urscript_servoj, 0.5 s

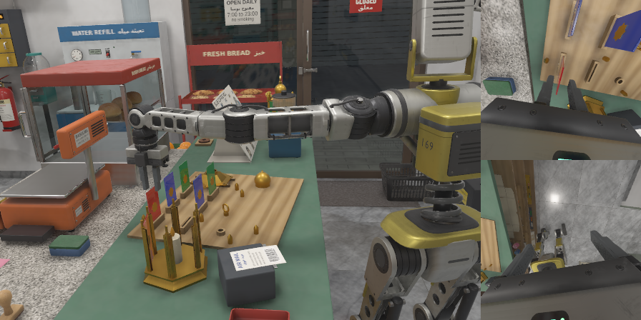R joints 154 37 -126 89 -43 101 -139, 388 -217 416, 0 0 -100, 0 -100 0, 110. L joints 116 89 -112 35 -93 92 -82, 223 766 139, 0 0 -100, -46 -89 0, 28. Torso joints 462. Base. Camera -899 686 603, 93 -16 -34, -18 -98 -5
servoj([2.6935, 0.6480, -2.1934, 1.5566, -0.7511, 1.7703, -2.4303]) # right
rq_move(0) # right
servoj([2.0159, 1.5599, -1.9560, 0.6108, -1.6213, 1.6110, -1.4315]) # left
rq_move(190) # left
set_torso([0.462])
set_base([0.000, 0.000, 0.0000])

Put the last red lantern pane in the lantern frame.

servoj([1.9322, 1.5626, -2.0097, 0.6139, -1.5086, 1.5295, -1.4308]) # left
set_base([0.000, 0.000, -0.0003])
